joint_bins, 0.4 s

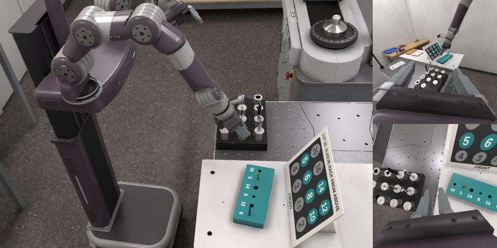R joints 1 36 35 81 92 13 66, 576 -151 155, 46 21 -86, 41 -91 0, 20. L joints 58 19 45 116 -108 -82 160, 330 223 311, 63 -77 -14, -76 -56 -33, 94. Torso joints 923. Camera 646 -1105 1124, -19 69 -70, 98 19 -8

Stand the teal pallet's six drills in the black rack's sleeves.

161 147 107 126 119 123 147 53 128 128 128 128 128 128 128 255 128
